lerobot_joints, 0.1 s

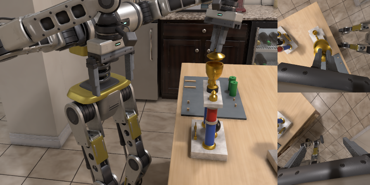R joints 115 66 -90 104 -74 109 -138, 393 -320 367, 0 0 -100, 0 -100 0, 110. L joints 110 29 -90 81 -64 91 -45, 477 79 370, -4 -26 -97, -99 17 0, 13. Torso joints 464. Camera 886 -790 668, -59 68 -44, 76 65 -3
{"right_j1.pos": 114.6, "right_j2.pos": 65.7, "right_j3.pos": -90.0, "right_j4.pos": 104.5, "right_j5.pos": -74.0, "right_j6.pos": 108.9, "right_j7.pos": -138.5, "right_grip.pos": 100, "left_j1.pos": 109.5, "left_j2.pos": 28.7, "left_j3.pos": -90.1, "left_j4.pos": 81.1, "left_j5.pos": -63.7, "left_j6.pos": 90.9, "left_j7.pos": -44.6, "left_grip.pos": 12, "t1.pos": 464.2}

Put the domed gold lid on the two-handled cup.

{"right_j1.pos": 114.6, "right_j2.pos": 65.7, "right_j3.pos": -89.9, "right_j4.pos": 104.5, "right_j5.pos": -74.0, "right_j6.pos": 108.9, "right_j7.pos": -138.4, "right_grip.pos": 100, "left_j1.pos": 109.5, "left_j2.pos": 28.3, "left_j3.pos": -90.1, "left_j4.pos": 80.8, "left_j5.pos": -63.7, "left_j6.pos": 90.9, "left_j7.pos": -44.6, "left_grip.pos": 7, "t1.pos": 464.2}
